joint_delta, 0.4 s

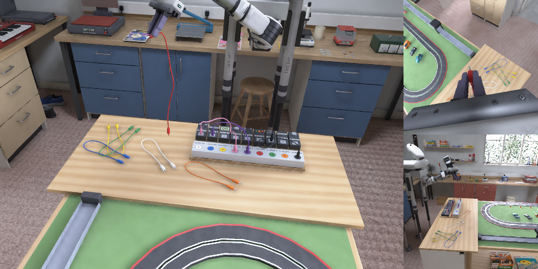R joints -6 111 60 78 100 92 -38, 761 -369 546, 52 -36 -78, -58 -82 0, 12. Torso joints 676. Base. Camera 1771 -43 890, -80 -12 -58, -17 99 2

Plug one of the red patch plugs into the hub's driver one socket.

R445481481485501511554488 B500500500
